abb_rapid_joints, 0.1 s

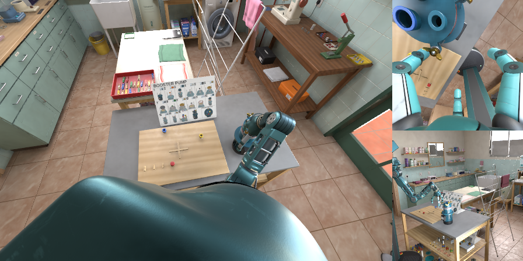R joints 4 25 109 29 -102 148, 515 24 280, -1 0 -100, -74 -68 0, 127, tips 0 -70 153, 63 36 153, -63 37 152. Torso joints 798. Base. Head 34 57. Camera 85 41 899, 45 30 -84, 56 -83 0
MoveAbsJ [3.8,24.5,108.8,28.7,-102.2,147.9], vmax, fine, tool0;
g_MoveTo 127.1;
Set_thumb [0.0,-69.8,153.1];
Set_index [62.8,36.3,152.7];
Set_middle [-63.4,36.6,152.3];
Set_torso [797.9];
Set_base [0.0,0.0,0.0];
Set_head [34.4,57.2];

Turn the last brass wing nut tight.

MoveAbsJ [3.6,24.6,109.6,28.2,-102.3,148.7], vmax, fine, tool0;
g_MoveTo 133.1;
Set_thumb [0.0,-77.5,151.4];
Set_index [63.3,36.2,152.6];
Set_middle [-63.9,36.8,152.3];
Set_base [0.2,0.0,0.0];
